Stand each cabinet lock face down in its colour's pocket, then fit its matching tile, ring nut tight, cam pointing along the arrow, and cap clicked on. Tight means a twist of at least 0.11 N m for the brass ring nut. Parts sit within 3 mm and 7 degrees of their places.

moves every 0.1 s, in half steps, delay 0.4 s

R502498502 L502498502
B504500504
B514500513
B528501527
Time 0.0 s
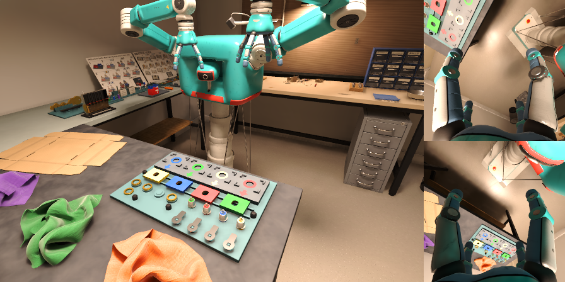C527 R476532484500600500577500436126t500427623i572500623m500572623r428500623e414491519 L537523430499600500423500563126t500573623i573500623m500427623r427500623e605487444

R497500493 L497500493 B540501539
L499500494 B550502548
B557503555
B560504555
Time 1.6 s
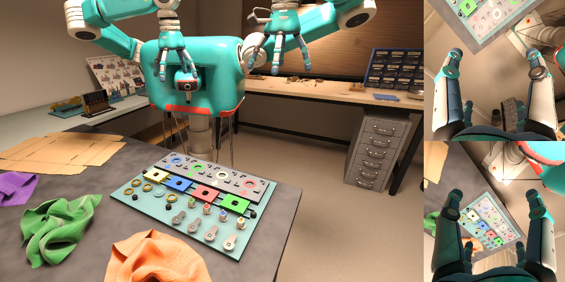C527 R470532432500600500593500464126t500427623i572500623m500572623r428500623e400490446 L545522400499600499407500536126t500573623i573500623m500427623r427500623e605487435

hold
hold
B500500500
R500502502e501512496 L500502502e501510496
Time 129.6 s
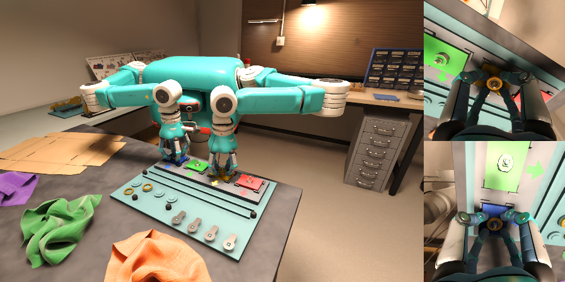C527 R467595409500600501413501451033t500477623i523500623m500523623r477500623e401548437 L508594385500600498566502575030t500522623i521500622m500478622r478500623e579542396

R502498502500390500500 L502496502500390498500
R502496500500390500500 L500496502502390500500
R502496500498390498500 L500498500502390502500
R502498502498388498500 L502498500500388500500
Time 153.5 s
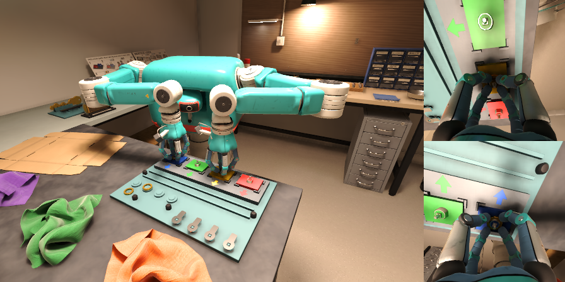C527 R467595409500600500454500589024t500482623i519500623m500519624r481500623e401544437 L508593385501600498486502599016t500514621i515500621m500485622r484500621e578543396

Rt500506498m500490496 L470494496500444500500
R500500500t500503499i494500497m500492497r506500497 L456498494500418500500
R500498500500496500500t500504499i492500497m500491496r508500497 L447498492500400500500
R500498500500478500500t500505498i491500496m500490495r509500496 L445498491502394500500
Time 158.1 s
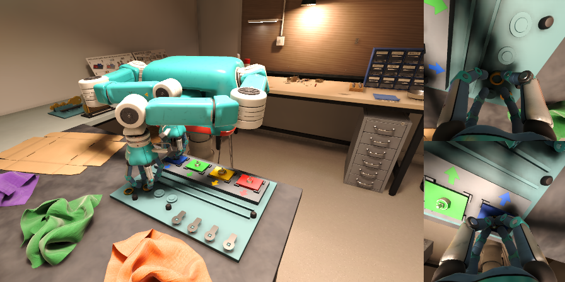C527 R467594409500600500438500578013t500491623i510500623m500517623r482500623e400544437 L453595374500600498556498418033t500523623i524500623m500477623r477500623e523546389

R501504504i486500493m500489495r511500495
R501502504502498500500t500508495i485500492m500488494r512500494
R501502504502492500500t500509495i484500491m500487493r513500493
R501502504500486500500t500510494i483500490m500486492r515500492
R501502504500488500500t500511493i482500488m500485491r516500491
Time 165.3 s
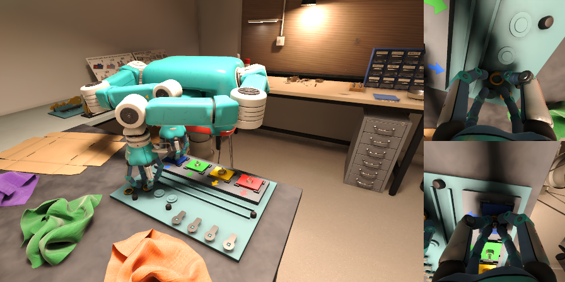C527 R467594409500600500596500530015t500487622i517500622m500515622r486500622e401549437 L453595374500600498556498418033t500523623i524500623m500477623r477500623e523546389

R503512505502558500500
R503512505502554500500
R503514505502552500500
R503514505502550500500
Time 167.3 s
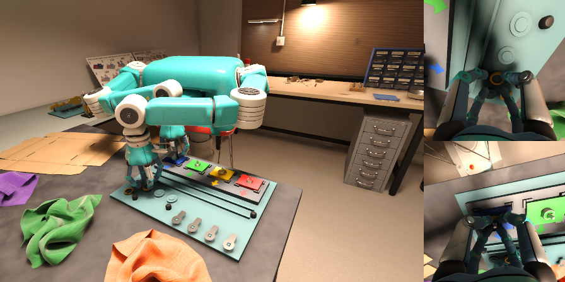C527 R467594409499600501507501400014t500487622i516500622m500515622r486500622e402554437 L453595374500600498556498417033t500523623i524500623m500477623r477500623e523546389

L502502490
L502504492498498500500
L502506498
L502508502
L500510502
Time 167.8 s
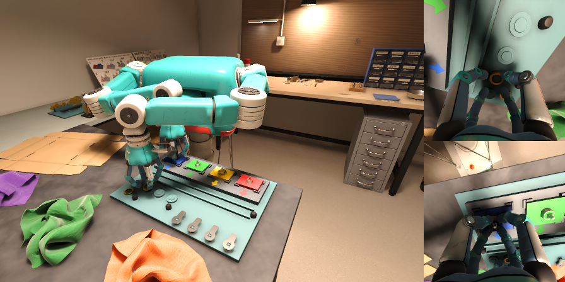C527 R467594409499600500507500400014t500487622i516500622m500515622r486500622e402554437 L453595374500600498557498418033t500523623i524500623m500477623r477500623e523546389

L500508502
hold
L502500500
Lt500495500i497500500m500504500r504500500
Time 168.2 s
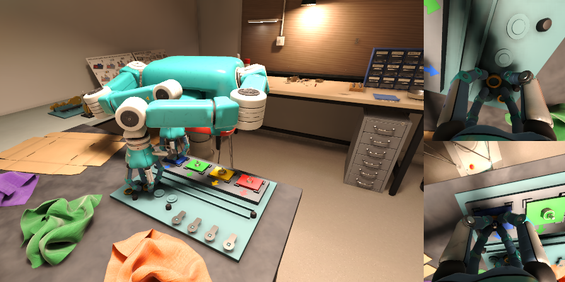C527 R467594409499600500507500400014t500487622i516500622m500515622r486500622e402554437 L453597372501600497558497418033t500523623i524500623m500477623r477500623e523547389

Lt500494500i496500500m500505500r505500500
Lt500494500i496500500
Lt500494500i496500500m500500499r505500500
Lt500499500i496500501m500499500r501500500
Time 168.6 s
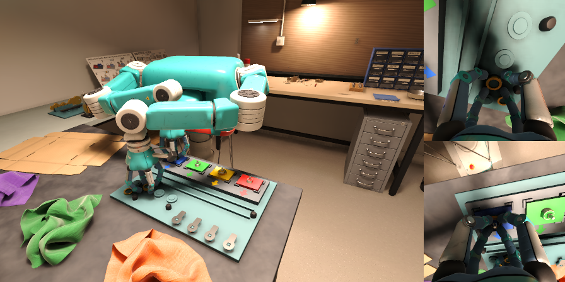C527 R467594409499600500507500400014t500487622i516500622m500515622r486500622e402554437 L453598372501600497558497418033t500523623i524500623m500477623r477500623e523547389

Li495500500
Lt500495497i495500497m500508497r507500497
Lt500488494i487500493m500516493r516500492
Lt500487494i485500492m500518492r519500491
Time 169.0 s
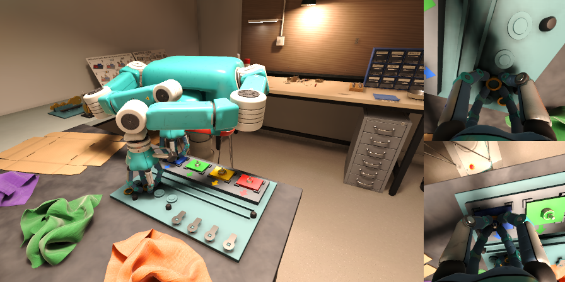C527 R467594409499600500507500400014t500487622i516500622m500515622r486500622e402554437 L453598372501600497558497418025t500518624i520500623m500479623r480500623e523548389

L500498502i486500493m500516493
Lr517500492
hold
Li485500493m500516493
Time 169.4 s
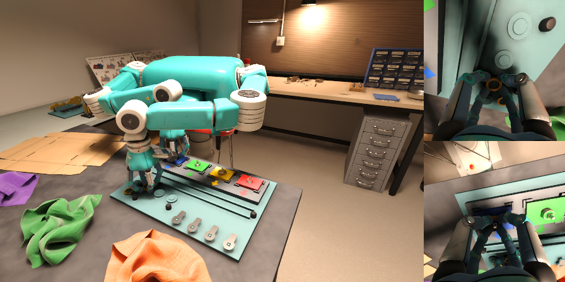C527 R467594409499600500507500400014t500487622i516500622m500515622r486500622e402554437 L453598372501600497558497418023t500516623i518500623m500480623r481500623e523547389

Rm500472480 L500496502
Rt500512492i480500488m500479487r520500487 L500484502t500488494i484500492m500517492r518500491
R502496502t500500498i495500497m500495496r504500497e496486499 L502470502t500487494
R502494502t500491501i505500501m500507501r492500501e496480497 L508454502
R502490502t500489502i507500502m500509501r490500502e498482498 L514446501500498500500
R502482502t500489502i509500502m500510502r488500502e500482498 L533460500500496500500
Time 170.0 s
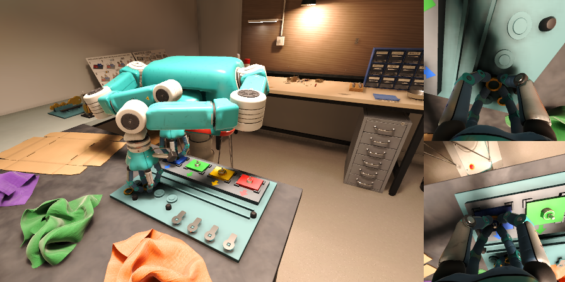C527 R467594409499600500507500400014t500487622i516500622m500515622r486500622e402554437 L453598372501600497558497418022t500516623i517500622m500480622r482500623e523547389

R500472500500498500500t500495501i505500501m500506501r494500501e496470499 L555482501500494500500
R498472498500494500500t500499500m500502500r498500500e498466498 L578496499500492500500
R493476493500486500500e492470500 L592496498500490500500
R481486480500466500500 L598496499500490500500
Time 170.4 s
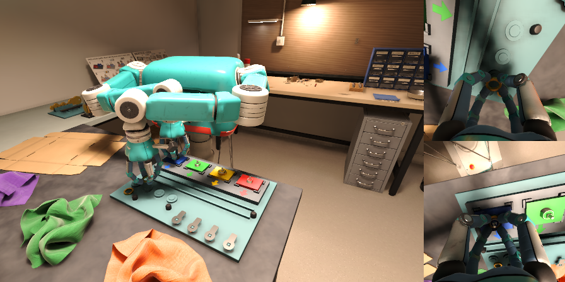C527 R467594409499600500507500400024t500481622i519500622m500518622r482500622e402551437 L454590373501600497558497419022t500515623i517500622m500480622r482500623e524543389

R472492464500444500500 L600496499500490500500
R459498447500424500500 L598496499500488500500
R449498437500406500500 L598496499500488500500
R448498435500400500500 L598496499500490498500
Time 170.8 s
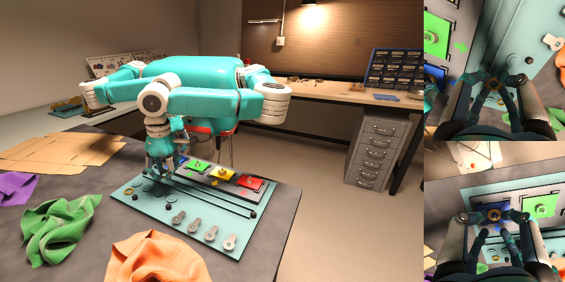C527 R466589408500600500512500401034t500476623i524500623m500523623r476500623e401545437 L470588372500600497563497422022t500515623i517500622m500480622r482500623e540542387

R449496435500400500500 L596496498500490498500
R449496435498400500500 L594498498500490500500
R449498435498402500500 L592498500500490500500
R454504442498410500500 L584496500500490500500
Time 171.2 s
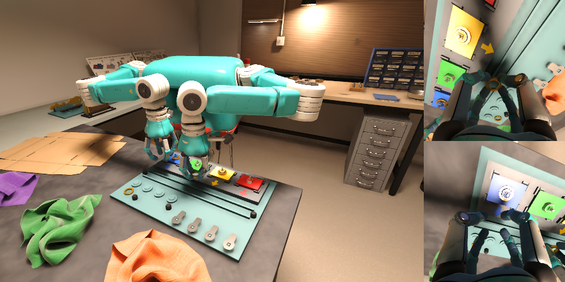C527 R458588397500600500562500422034t500476623i524500623m500523623r476500623e398543437 L492588372500600497569498428022t500515623i517500622m500480622r482500623e562542390

R461510450500420502500 L574498498500492500500
R469520461500438502500 L557502499500494500500
R481530474498458500500 L541506500i484501491m499517492
R489528486498476500500 L522510500500498500500i484501491m499517492
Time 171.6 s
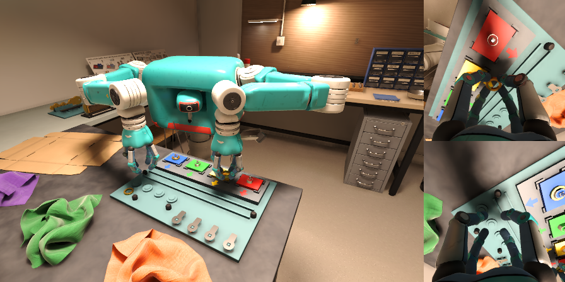C527 R446588382500600500599500484034t500476623i524500623m500523623r476500623e399542437 L513588372501600497575498434022t500515623i517500622m500480622r482500623e580539397

R493518495500488500500 L510512500i484501491m499517492r519501490
R498506498500494500500 L506510501i484501492m499517492r519501490
L502506502i484501492m499517492r519501490
Li484501492m498517492r519501490
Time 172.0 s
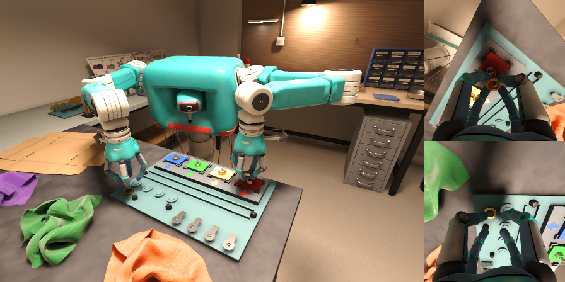C527 R439593373500600500595500530034t500476623i524500623m500523623r476500623e404544436 L526589372500600497578498437022t500515623i517500622m500480622r482500623e590537404

Li484501492m498517492r519501490
Li484501492m498517492r519501490
Li484501492m498517492r519501490
Li484501492m498517492r519501490
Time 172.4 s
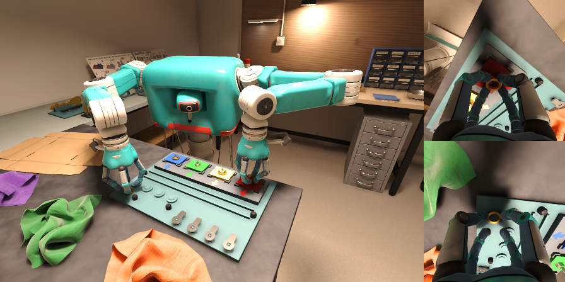C527 R439596372500600501593500536034t500476623i524500623m500523623r476500623e405545436 L527591372501600497578498438022t500515623i517500622m500480622r482500623e591538405

Li484501492m498517492r519501490
Li484501492m498517492r519501490
Li484501492m498517492r519501490
Li484501492m498517492r519501490e500506500
L503502507i484501492m498517492r519501490
L504506511i484501492m498517492r519501490
L504504511498498500500i484501492m498517492r519501490
L503504507i484501492m498517492r519501490
L502502502500500500500i484501492m498517492r519501490
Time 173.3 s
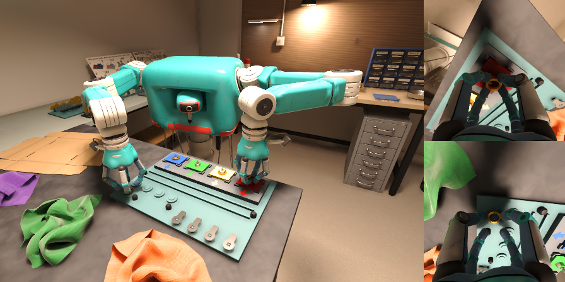C527 R439596372500600500593500536034t500476623i524500623m500523623r476500623e405545436 L527591372500600497578498438022t500515623i517500622m500480622r482500623e591538405

L500500500i484501492m498517492r519501490
Lt499487493i483501491m498518491r520501490
Li483501491m498518491r520501490
Li483501491m498518491r520501490
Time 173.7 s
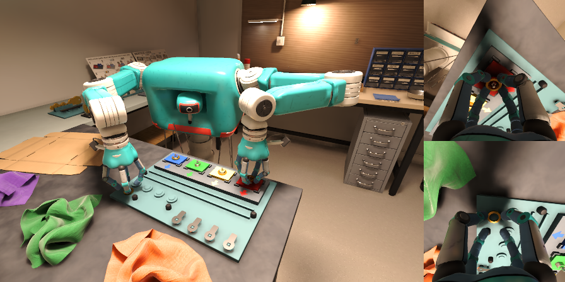C527 R439596372500600500593500536034t500476623i524500623m500523623r476500623e405545436 L528593374501600497579497438022t500515623i517500622m500480622r482500623e592539406

Lt499485492i481501490m498521490r522501488
Lt499485491i480501489m498522489r523501487
Li480501489m498522489r523501487
Li480501489m498522489r523501487
R500504502 Li480501489m497522489r523501487
R498512502498500502500 Li480501489m497522489r523501487
R498514502 Li480501489m497522489r523501487
R500512502 Lt499485492i480501489m497522489r523501487
R500510502 Lt499485492i480501489m497522489r523501487
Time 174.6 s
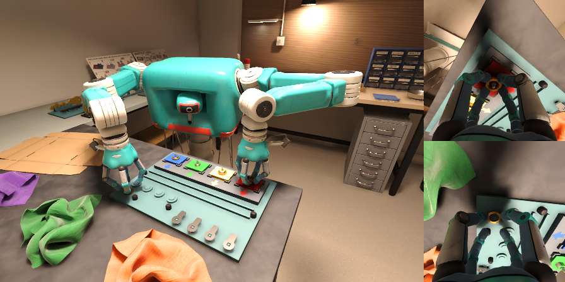C527 R439596372500600500593500536034t500476623i524500623m500523623r476500623e405546436 L528593374501600497578498438021t500515623i517500622m500480622r482500623e592539406

R502506500 Lt499485492i480501489m497522489r523501487
R502502500 Lt499485492i480501489m497522489r523501487
Lt499485492i480501489m497522489r523501487
Rt500502500i498500500m500498500r503500500 Lt499485492i480501489m497522489r523501487
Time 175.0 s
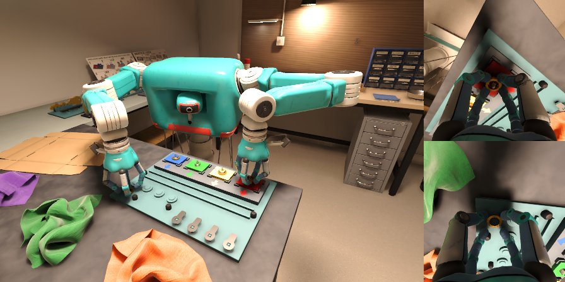C527 R438599372500600499593501536034t500476623i524500623m500523623r476500623e404547436 L528593374501600497578498438021t500515623i517500622m500480623r482500623e592539406

Rt500505500i495500500m500496500r505500500 Lt499485492i480501489m497522489r523501487
Lt499485492i480501489m497522489r523501487
Rt500505500i495500500m500496500r505500500 Lt499485492i480501489m497522489r523501487
Rt500505500i495500500m500495500r505500500 Lt499485492i480501489m497522489r523501487
Rt500505500r505500500 Lt499485492i480501489m497522489r523501487
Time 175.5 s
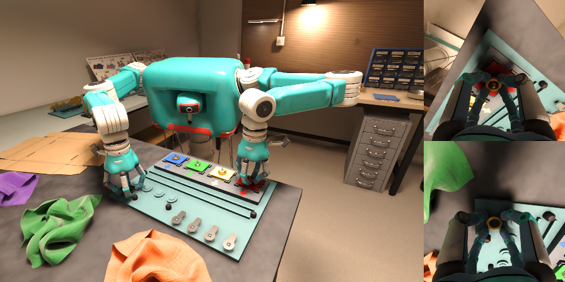C527 R438600372500600500593501536033t500477623i523500623m500523623r477500623e404548436 L528593374501600497578498438021t500515623i517500622m500480623r482500623e592539406

Rt500502499i497500499m500497499r503500499 Lt499485492i480501489m497522489r523501487
R500500502t500506497i491500496m500491496r509500496 Lt499485492i480501489m497522489r523501487
Lt499485492i480501489m497522489r523501487
Rt500505497i492500496m500492496r508500496 Lt499485492i480501489m497522489r523501487
Ri494500497m500494497 Lt499485492i480501489m497522489r523501487
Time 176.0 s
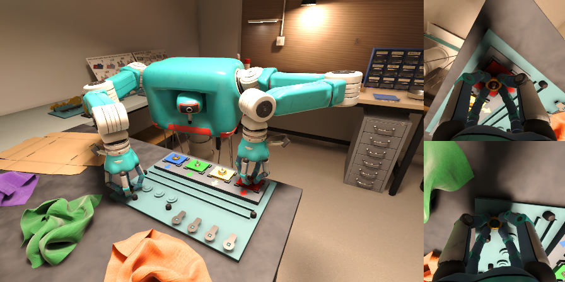C527 R438600372500600499593501536023t500483624i518500624m500519624r482500624e404548436 L528593374501600497578498438021t500515623i517500622m500480623r482500623e592539406

Rt500503499i493500497m500493497r508500497 Li480501489m497522489r523501487
Rt500504499i491500496m500492496r509500496 Li480501489m497522489r523501487
Rt500505498i490500495m500490495r510500495 Li480501489m497522489r523501487
Ri489500495m500489495r512500495 Li480501489m497522489r523501487
Rt500506497i487500494m500488494r513500494 Li480501489m497522489r523501487
Rt500507496i486500493m500486493r514500492 Li480501489m497522489r523501487
Rt500508496i485500493m500485493r515500492 Lt499485492i480501489m497522488r523501486
Rt500509495i484500491m500484491r517500490 Lt499485492i480501489m497522488r523501486
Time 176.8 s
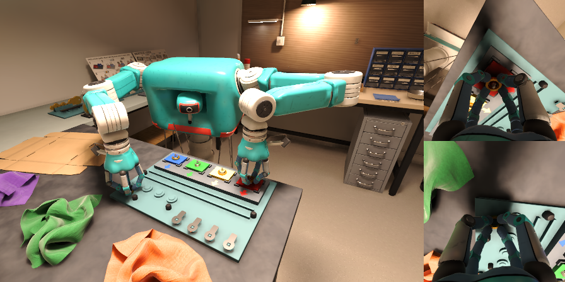C527 R438600372500600499593501536015t500487621i515500622m500515622r485500622e404548436 L528593374501600497578498438021t500515623i517500622m500480623r482500623e592539406

Rt500510495i482500491m500483491r518500490 L500498502500504500500t499485492i480501489m497522488r523501486
R500490502t500510494i481500489m500482489r519500489 L500498502500538500500t499485492i480501489m497522488r523501487
R500474502502498500500t500511494i480500489m500480489r520500488 L500498502498580500500t499485492i480501489m497522489r522501487
R504458503500492500500 L502498502498604500500t499485492i480501489m497522489r523501487
R511450508500482500500 L502498502498610498500t499485492i480501489m497522489r523501487
R519452518500472500500 L502498502498610498500t499485492i480501489m497522488r523501487
R531462528500466500500 L502500502498610498500t499485492i480501489m497522488r523501487
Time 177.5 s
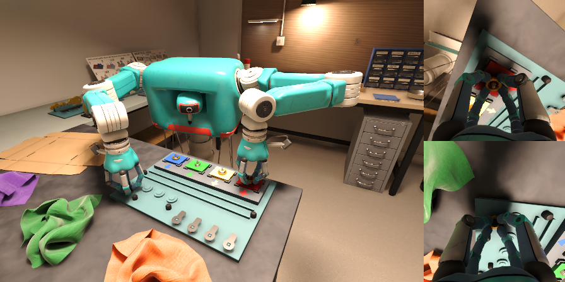C527 R438598372500600500593500536015t500487621i515500622m500515622r485500622e404548436 L528593374500600497564497423021t500515623i517500622m500481622r483500623e592539406

R547476540500464500500 L502500502498612498500t499485492i480501489m497522488r523501487
R558488548500462500500 L502500502498612498500t499485492i480501489m497522489r523501487
R565496555500462500500e500506500 L502500502500610498500t499485492i480501489m497521489r523501487e500496500
R568496558500462500500e506500499 L502500502500610498500t499485492i480502489m497522489r523501487
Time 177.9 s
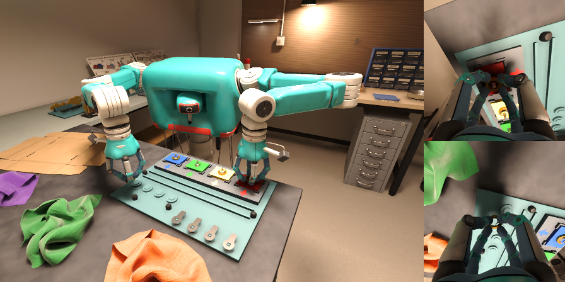C527 R441589375500600500586500551014t500487621i515500622m500515622r485500622e404543436 L528593374500600497488497401021t500515623i517500622m500481623r483500623e592540406

R568498558500462500500e513500498 L504498501498610500500t499485492i480502489m497521489r523502487
R567498556502462500500 L504500501498610500500t499485492i480502489m497522489r523502487
R560498548502464500500 L504500501498610498500t499485492i480502489m497521489r523502487
R553496543500462500500 L504500501498610498500t499485492i480502489m497521489r523502487
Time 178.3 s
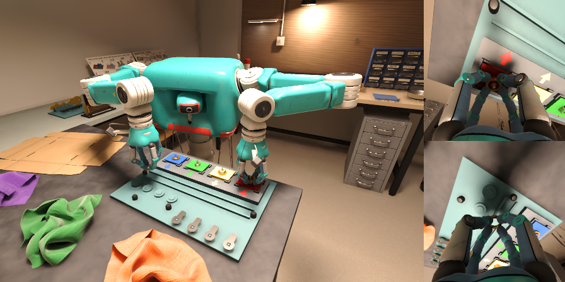C527 R454587386500600500568500573014t500487621i515500622m500515622r485500622e403543436 L527593374501600497418499443021t500515623i517500622m500481622r483500623e592540406

R540498534500462498500 L504500499498610498500t499485492i480502489m496521489r523502487
R530498524500462498500 L502500498498610498500t499487493i483501491m498518491r520501489
R516500513500464500500 L502500498498610498500t500494498i493501497m499508497r509501497
R509500506500468500500 L502498498498608500500t500501500i501500500m500499500r499500500e502494500
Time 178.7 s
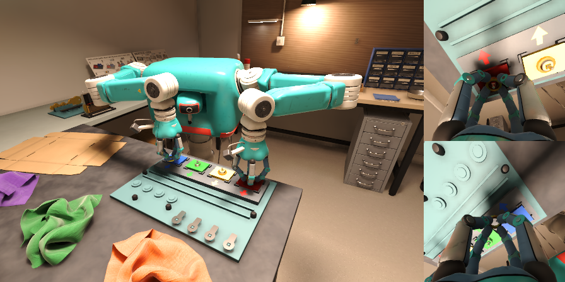C527 R467587397500600500545500589014t500487621i515500622m500515622r485500622e407543436 L527593374500600497402501522021t500516623i517500622m500481622r483500623e592541406

R504498503500480500500 L502498498498574500500t500502500i502500500m500498500r498500500
R502498500500492500500 Lt500503500i503500500m500497500r497500500
R500498500 L502500500500506500500t500503500i503500500m500496500r497500500
Lt500511499i510500500m500490500r490500500
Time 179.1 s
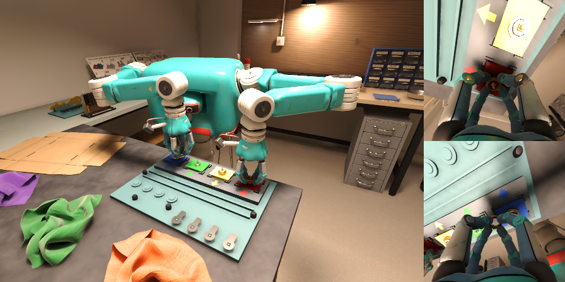C527 R473587401500600500518500598014t500487621i515500622m500515622r485500622e410543436 L527593374501600497451503587022t500516623i518500622m500481623r482500623e592542405

Lt500512499m500493500r492500500
Li506500500
Lt500503500r496500500
L500496500r497500500
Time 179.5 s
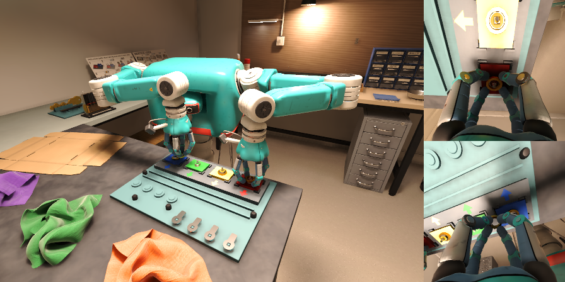C527 R473587401500600500511500599014t500487621i515500622m500515622r485500622e410543436 L527594374501600497472503596029t500520623i521500622m500477623r479500623e592541406

R502496502 L496496501t500498500r497500500 B500500502
R504496501500498500500 L493498503t500499500r499500500 B501500506
R510498502 L493498503500502500500 B502500512
R516498501500496500500 L493496503r501500500 B503500517
R518496501500496502500 L491496504500504500500 B504501520
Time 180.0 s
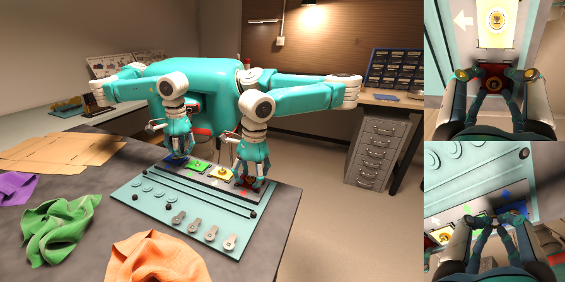C527 R473587401500600500512500599014t500487621i515500622m500515622r485500622e410543436 L527594374501600497472503596046t500530623i528500623m500471623r471500623e592541406

R514496501 L485498503500506500500 B504502521
R510498500500498500500 L480498500500506500500i500500501 B504503521
L476498497500506500500 B504504519
L474498495500506500500 B504505517
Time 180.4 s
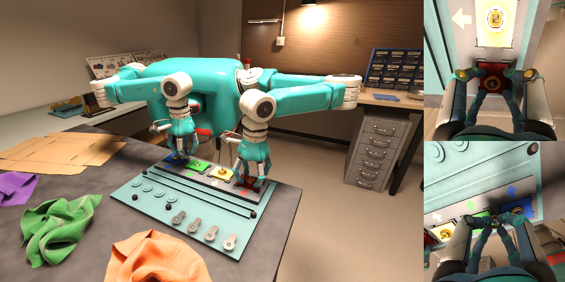C527 R477587401500600501507499600014t500487621i515500622m500515622r485500622e413543433 L529594375501600497470503595045t500530623i528500623m500471623r470500623e593541407

R500498500 L474500495500508500500i494500499 B503505514
R498498500500502500500 L476498495500508500500 B502506510
R496496501500504500500 L481498494500506500500i494500498 B502507508
R494496501 L487498495i497500499
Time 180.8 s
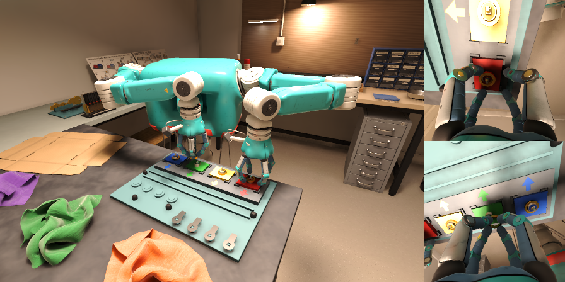C527 R485587399500600501499499600014t500487621i515500622m500515622r485500622e419543428 L531593376501600497468503595045t500530623i534500624m500471623r471500623e595543410

R494498501498502500500 L491498496498502500500i500500499
R492498500498502500500 L490496498498502500500i502500500
R494498501500502500500 L492496498500502500500
R498498500 Li501500501
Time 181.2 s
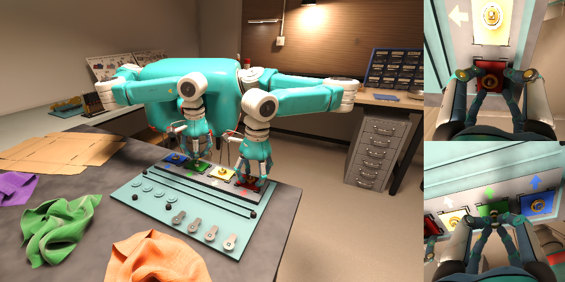C527 R487587398500600501497499600014t500487621i515500622m500515622r485500622e421543425 L529594375501600497470503595045t500530623i529500623m500471623r471500623e593545410

R500496502
L500496502
hold
hold
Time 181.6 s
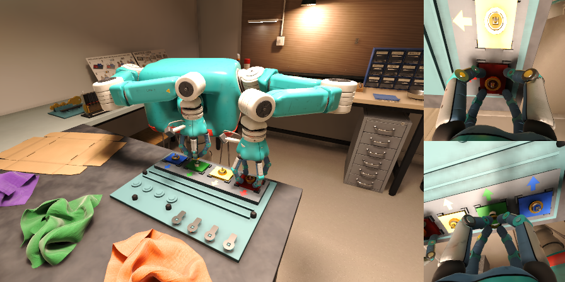C527 R486588398500600500498500600014t500487621i515500622m500515622r485500622e419543425 L528594374501600497471503596045t500530623i529500622m500471623r470500623e591545408

hold
R502496502500486500500 L500496502500456500500t500496500i495500500m500504500r505500500 B500500500
R504498501500472500500 L500496502500410500500
R506496503500466500500 L502496502500394502500t500496500i495500500r505500500
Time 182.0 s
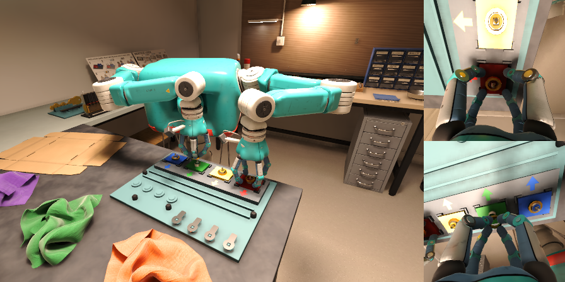C527 R485587398500600500498500600014t500487621i515500622m500515622r485500622e419543425 L527594374501600497471503596045t500530623i529500623m500471623r471500623e591545408

R504498499500466500500 L500498500502392502500t500500501i498500500m500501500r501500500
R504500499500468500500 L500498500502392502500t500496499i492500497m500506498r507500498
R504500503500468500500 L500496502502394500500t500498500i499500500m500502500r502500500
R502502502500468500500 L502496502500394500500t500495499i493500498m500506499r507500498
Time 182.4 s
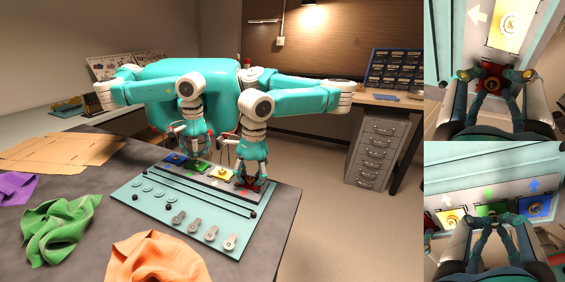C527 R486587399500600500488500599014t500487621i515500622m500515622r485500622e419543425 L528593375501600497442503581040t500527623i526500623m500473623r473500623e591545409

R500506500500468500500 L500498502500392502500t500492497i488500495m500511496r512500495
R500508502500466500500 L500498502500392502500t500500501i502500501m500499501r498500501
R502506502500466500500 L500496502502392500500
R502506502500468500500 L500496500502392500500t500504502i506500502m500495502r494500502
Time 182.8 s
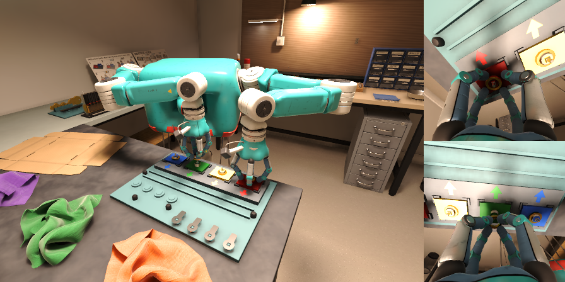C527 R487588398500600501463499593014t500487621i515500622m500515622r485500622e420543425 L527593374501600497401501514033t500524623i521500622m500477622r478500622e591545408

R500506502500468502500 L502496500500392502500i503500501r497500501
R500506502500468502500 L502496502500392502500t500501500i501500500m500499500r499500500e504492503
R502502502500470500500 L500496502502392502500
R500500502500480500500 L498496502502394500500
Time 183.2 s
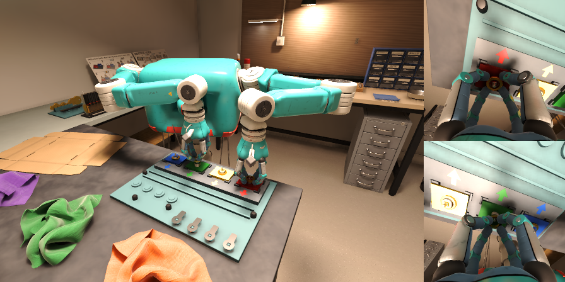C527 R487590398500600501441499581014t500487621i515500622m500515622r485500622e420544425 L527593374501600497422499438029t500522623i521500623m500479622r479500622e591545408

L500498500502394500500
L500498500500392502500
L500496502500392502500
L500496502502392500500
